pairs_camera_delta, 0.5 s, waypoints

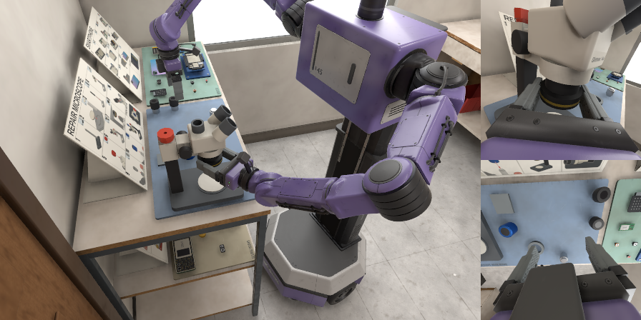R -229 -249 1119, 1 72 69, -39 -64 67, 94. L -88 -8 923, -80 -42 43, 59 -56 58, 71. Base. Camera 1607, 0 -72 -70

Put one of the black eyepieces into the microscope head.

R: position x=-39 y=-23 z=+118 rotation rx=+0.5 ry=-1.5 rz=-1.1 | L: position x=+0 y=+0 z=+0 rotation rx=-0.4 ry=+0.1 rz=+0.1 grip=-10
